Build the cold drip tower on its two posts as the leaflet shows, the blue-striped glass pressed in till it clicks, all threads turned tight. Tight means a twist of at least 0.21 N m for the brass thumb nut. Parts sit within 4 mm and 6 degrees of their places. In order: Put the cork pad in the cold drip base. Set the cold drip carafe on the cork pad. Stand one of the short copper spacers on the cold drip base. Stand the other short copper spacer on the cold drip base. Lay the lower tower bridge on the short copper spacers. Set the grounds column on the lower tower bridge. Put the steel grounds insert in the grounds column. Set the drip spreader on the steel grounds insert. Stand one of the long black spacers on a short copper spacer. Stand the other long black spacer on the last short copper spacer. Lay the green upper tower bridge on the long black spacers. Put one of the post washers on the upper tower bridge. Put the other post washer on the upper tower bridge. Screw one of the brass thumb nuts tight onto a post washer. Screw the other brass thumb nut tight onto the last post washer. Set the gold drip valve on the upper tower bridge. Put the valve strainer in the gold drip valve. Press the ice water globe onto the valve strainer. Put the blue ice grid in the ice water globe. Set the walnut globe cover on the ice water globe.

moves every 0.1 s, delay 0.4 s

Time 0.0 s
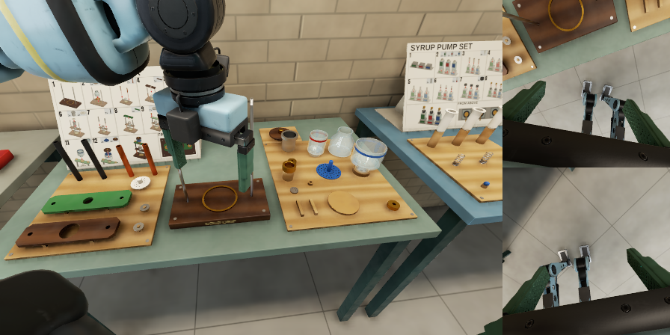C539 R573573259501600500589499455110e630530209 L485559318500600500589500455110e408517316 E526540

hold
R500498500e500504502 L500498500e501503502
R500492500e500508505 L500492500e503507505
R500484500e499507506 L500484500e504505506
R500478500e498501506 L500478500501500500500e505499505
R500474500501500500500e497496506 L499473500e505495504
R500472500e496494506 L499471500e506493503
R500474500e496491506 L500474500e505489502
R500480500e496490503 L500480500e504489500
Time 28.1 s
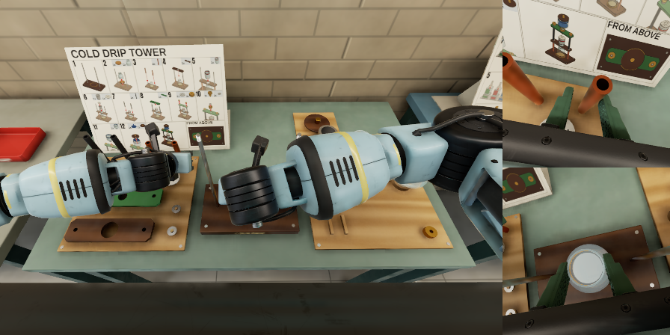C555 R500617319500584554600499501047e575561301 L450633354500571571600500501037e385571278 E500555

R500501500500500500529 L500500500499500500463
hold
hold
hold
hold
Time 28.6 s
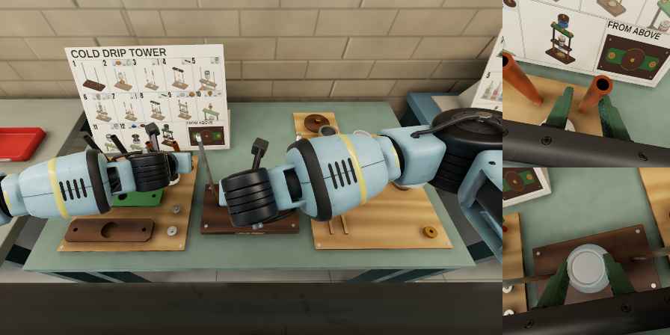C555 R500618319500584554600499501048e575561301 L450633354500571570600500501027e385571278 E500555

hold
R500494496 L500494500
R500484489 L500482500
R507476482 L500468500
R518474474 L501459500
R532479473499500500500 L505454500e497478506
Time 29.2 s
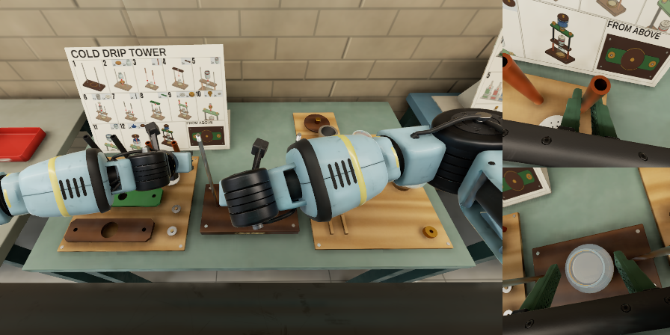C555 R501617318500584554600499501076e575561301 L450632354500571570600500501014e385571278 E500555

R544487479498500500500 L511450500e501476510
R551494488 L515449498e503478511
R554499497498501500500 L517450494e506481511
R553501508498501500500 L519451489e508481512
R551502517498500499500 L521453484e510480513
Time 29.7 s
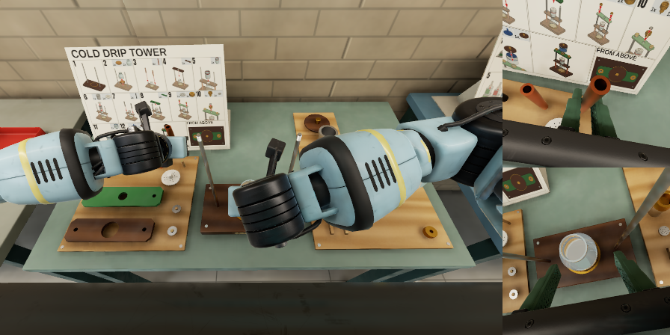C555 R510607307500585553600500501076e587555300 L452613354500571570600499501014e383561281 E500555

R547504525498500499500 L523457480e513482514
R543504532 L526460478501500500500e517483515
R540504537499500500500 L530465476e523484518
R537504540499500500500 L534467476500500500500e529484520
R535504541498500500500 L538471477e538484522
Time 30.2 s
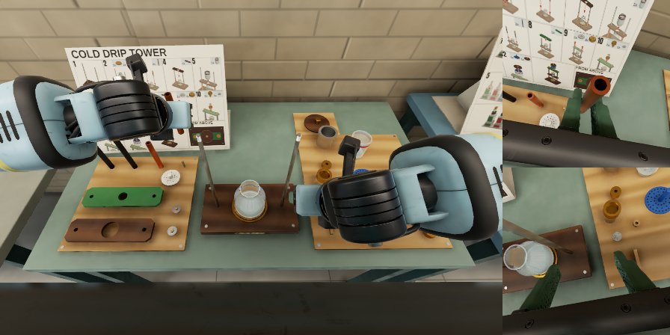C555 R539606310500587550600499501076e617550285 L461587348500571570600500501014e388551287 E500555

R533504543 L541473478e542481521
R532504544499501500500 L543477479e544470518
R531502545499501500500 L545478481e544457513
R531503543499500501500 L547482482e547450507
R531502541499500501500 L549483483e548448501
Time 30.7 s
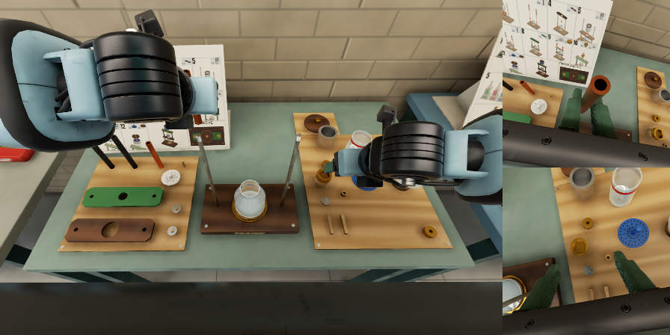C555 R559609331500588547600499501076e628546274 L480568335500571571600500500014e405541298 E500555

R528502533499500500500 L548487483e549456496
R521501524 L547492485e548471495
R512500514500500500500 L541495488
R505500505 L530499491
R501500501 L517501494
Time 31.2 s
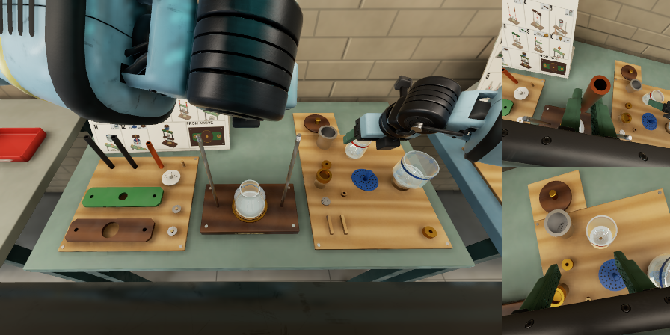C555 R577611354500589545600500500076e627546275 L505558325499571571600501501014e431517301 E500555

L507502498
L501501500500501500500
L500500500
hold
L500501500
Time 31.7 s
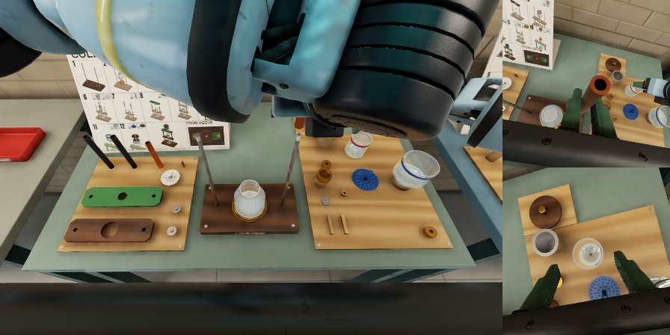C555 R581610360500590544600500500076e627546275 L521557319499571571600500501014e446514300 E500555

L499503500
L499504500
L500505500
L500505499
L500505499
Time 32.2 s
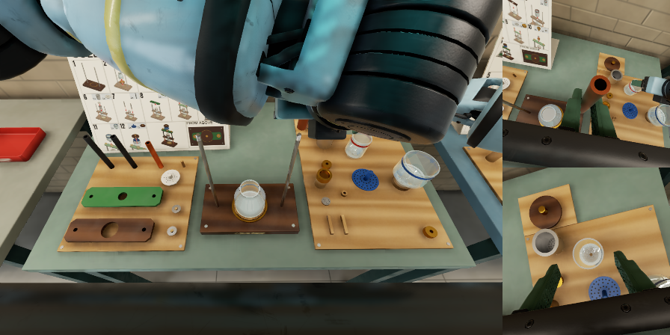C555 R581610359500590544600500500076e627546275 L521558319500571571600501500014e446514300 E500555

L500504500
L500504500
L500505500
L500505500
L500505500
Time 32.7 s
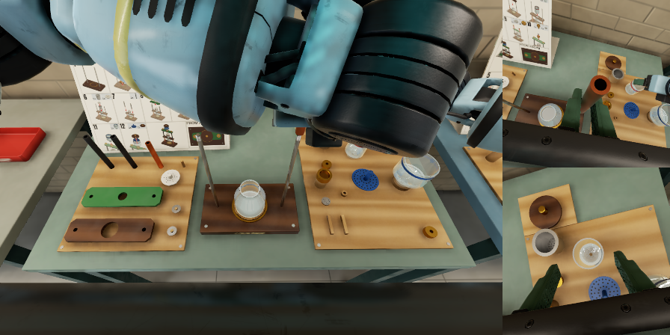C555 R581610359500590544600500500076e627546275 L521560319500571571600500500014e446516300 E500555

L500505499
L500505499
L500505500
L500505500
L500505500
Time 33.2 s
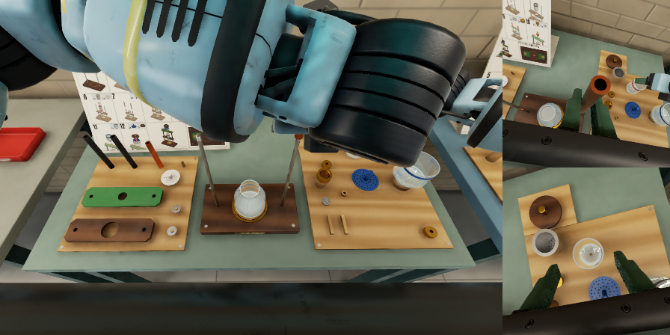C555 R581610359500590544600500500076e627546275 L521563319500571571600501500014e446517301 E500555

hold
L500501500
hold
hold
L500508500
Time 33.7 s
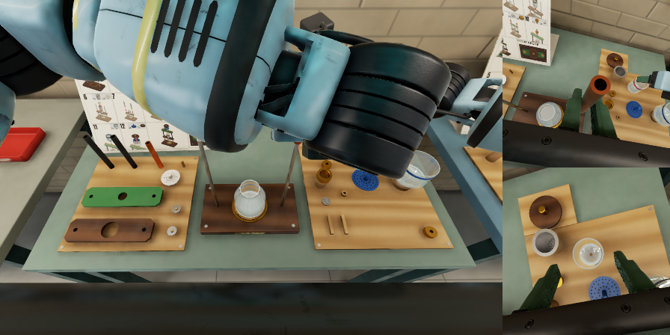C555 R581610359500590544600500500076e627546275 L521565319500571571600500500014e447519301 E500555

L500521500
L500534500
L500544500
L500550500
L500551500
L500551500
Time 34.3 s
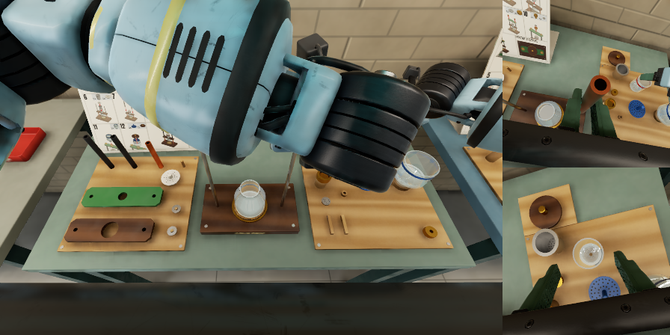C555 R581610359500590544600500500076e627546275 L521577319500571571600501500014e447524302 E500555

L500552499
L500551499
L500551500
L500549500
L500545499
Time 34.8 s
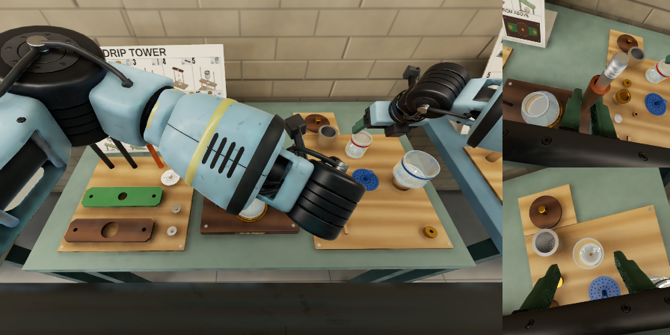C555 R581610359500590544600500500076e627546275 L521602319500571571600501500015e450541303 E500555

L500535500
L499522500
L499511499
L500504500
hold
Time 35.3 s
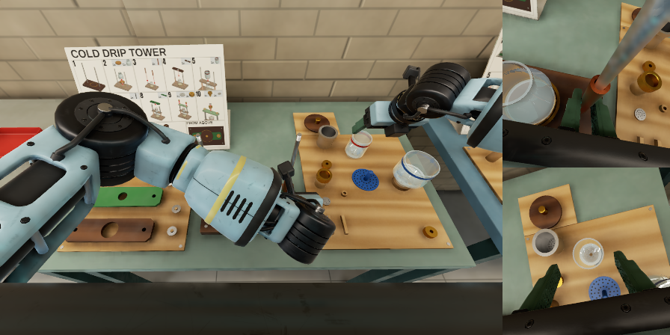C555 R581610359500590544600500500076e627546275 L522627319500570571600500500014e453558301 E500555

hold
L500500500500500500500
hold
hold
hold
hold
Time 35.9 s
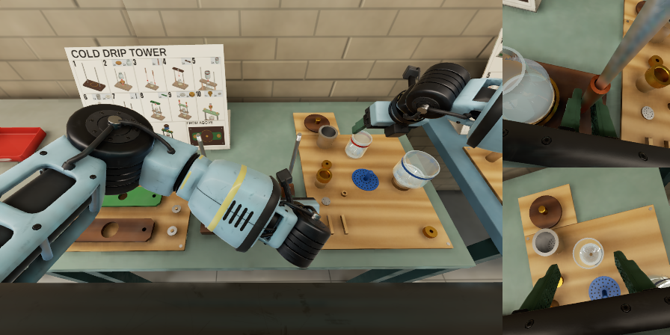C555 R581610359500590544600500500076e627546275 L522629319500570571600500500014e453560301 E500555

hold
hold
hold
L500500500500500500523
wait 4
L500495494
L500488485
